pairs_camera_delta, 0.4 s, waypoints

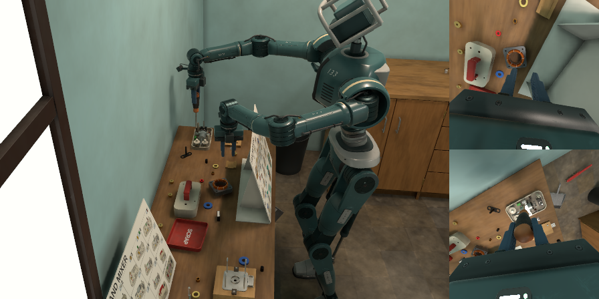R -132 -233 2196, -1 82 58, 31 -54 78, 31. L 14 14 1914, -2 82 57, 100 -4 8, 30. Base. Camera 1275, 2 -82 -56

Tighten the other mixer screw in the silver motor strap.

R: position x=+0 y=+11 z=+5 rotation rx=+0.3 ry=+1.0 rz=+0.8 grip=-31 | L: position x=+0 y=+0 z=+0 | base forward=+0 left=+0 turn_left=+0.0
